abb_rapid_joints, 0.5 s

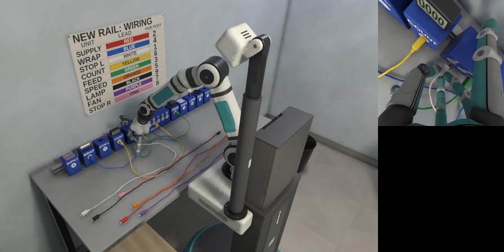R joints -14 18 115 0 21 117, 623 138 58, 42 10 -90, -18 -96 -19, 10, tips 0 -13 147, 105 -34 136, 7 11 147, -8 10 146, -104 -33 137. Torso joints 543. Base. Camera -408 812 969, 57 -60 -57, -72 -69 1
MoveAbsJ [-13.8,18.4,114.7,-0.4,21.3,117.2], vmax, fine, tool0;
g_MoveTo 10.2;
Set_thumb [0.0,-13.3,147.5];
Set_index [105.4,-34.0,135.8];
Set_middle [6.9,11.1,147.4];
Set_ring [-7.7,10.4,146.2];
Set_little [-104.4,-33.5,136.6];
Set_torso [543.3];
Set_base [0.0,0.0,0.0];

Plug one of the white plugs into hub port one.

MoveAbsJ [-13.2,18.6,112.5,2.1,25.1,114.1], vmax, fine, tool0;
g_MoveTo 0.0;
Set_thumb [0.0,-9.7,145.4];
Set_index [108.5,-34.7,132.9];
Set_middle [5.5,8.9,146.2];
Set_ring [-5.7,7.6,145.3];
Set_little [-108.5,-34.7,132.9];
Set_base [0.1,0.0,0.0];
